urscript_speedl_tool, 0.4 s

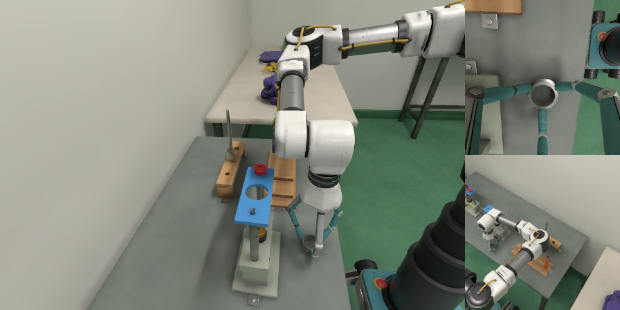R 158 536 375, 0 100 0, 77 0 -64, 44, tips 0 -27 199, 25 15 199, -25 14 199. Base. Camera 560, -4 57 82, 100 7 0

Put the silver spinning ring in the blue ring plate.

speedl(in_tool([-0.001, 0.000, -0.145, -0.01, 0.00, -0.16]), a=5)
rq_move(213)
set_thumb([0.000, 0.000, 0.000])
set_index([0.000, 0.000, 0.000])
set_middle([0.000, 0.000, 0.000])
set_base([0.000, 0.000, 0.000])
